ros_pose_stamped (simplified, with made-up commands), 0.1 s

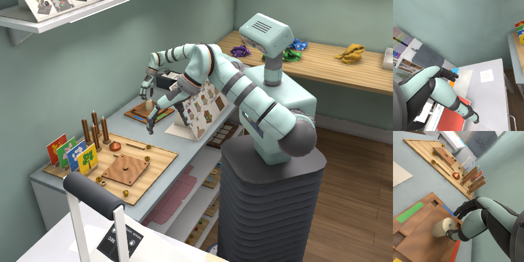R 361 -674 107, 0 0 -100, 83 56 0, 35, tips 12 15 105, 20 62 106, 6 63 105. L 471 259 512, 0 0 -100, -100 0 0, 81, tips 13 10 103, 18 -89 104, 3 -90 105. Base. Camera 658 1058 1036, -26 -79 -55, -95 31 0
right_pose: {position: {x: 0.3611, y: -0.6736, z: 0.1069}, orientation: {x: 0.468, y: 0.884, z: 0.000, w: 0.001}}
right_gripper: {position: 0.0348}
right_thumb: {thumb_x: 0.0123, thumb_y: 0.0152, thumb_z: 0.1047}
right_index: {index_x: 0.0199, index_y: 0.0621, index_z: 0.1059}
right_middle: {middle_x: 0.0055, middle_y: 0.0630, middle_z: 0.1053}
left_pose: {position: {x: 0.4710, y: 0.2586, z: 0.5118}, orientation: {x: -0.707, y: 0.707, z: 0.000, w: 0.000}}
left_gripper: {position: 0.0806}
left_thumb: {thumb_x: 0.0127, thumb_y: 0.0103, thumb_z: 0.1033}
left_index: {index_x: 0.0178, index_y: -0.0890, index_z: 0.1043}
left_middle: {middle_x: 0.0034, middle_y: -0.0895, middle_z: 0.1052}
base: {forward: 0.0000, left: 0.0000, turn_left: 0.000}

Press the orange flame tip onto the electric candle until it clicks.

right_pose: {position: {x: 0.3737, y: -0.6662, z: 0.1539}, orientation: {x: 0.536, y: 0.844, z: 0.013, w: 0.012}}
right_gripper: {position: 0.0277}
right_thumb: {thumb_x: 0.0123, thumb_y: 0.0202, thumb_z: 0.1047}
right_index: {index_x: 0.0198, index_y: 0.0591, index_z: 0.1059}
right_middle: {middle_x: 0.0055, middle_y: 0.0590, middle_z: 0.1053}
left_pose: {position: {x: 0.4705, y: 0.2593, z: 0.5118}, orientation: {x: -0.707, y: 0.707, z: -0.002, w: 0.000}}
